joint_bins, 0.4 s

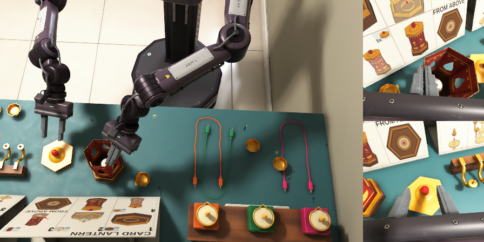R joints 40 42 -33 89 -40 -44 -105, 709 -256 912, 78 4 -62, 5 -100 0, 46. L joints 88 10 -88 57 -47 -20 -74, 756 -28 957, 66 -26 -70, -36 -93 0, 1. Torso joints 672. Camera 1007 241 2035, -37 -7 -92, -24 97 2

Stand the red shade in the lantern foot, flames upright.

128 128 128 128 128 128 128 106 126 128 127 129 132 128 126 0 128
